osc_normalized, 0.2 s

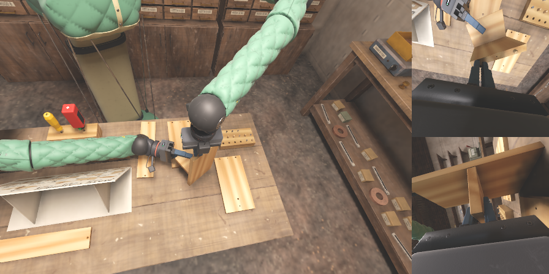R 686 47 117, 75 66 1, 1 0 -100, 16. L 745 29 288, 0 0 -100, 43 90 0, 6. Base. Camera 950 -182 868, -35 39 -85, 58 80 13

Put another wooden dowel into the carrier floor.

[-0.003, 0.001, 0.002, 0.000, 0.000, 0.000, 1.00, -0.003, 0.006, -0.049, 0.000, 0.000, 0.000, 1.00, 0.000, 0.000, 0.000]
